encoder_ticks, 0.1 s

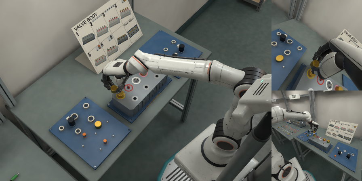R joints -27 -4 108 -24 45 9, 566 249 145, 1 1 -100, 97 24 2, 24, tips 22 45 176, 34 90 178, 8 90 177, -14 61 80, -31 59 72. Torso joints 387. Base. Camera -111 679 1224, 45 -38 -81, -64 -77 0
1741,2007,3280,1776,2559,2148,24,22,45,176,34,90,178,8,90,177,-14,61,80,-31,59,72,387,0,0,2048

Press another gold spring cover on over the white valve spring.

1810,1973,3317,1828,2543,2067,9,25,73,166,32,75,173,8,77,172,-14,61,79,-30,59,72,387,0,0,2048
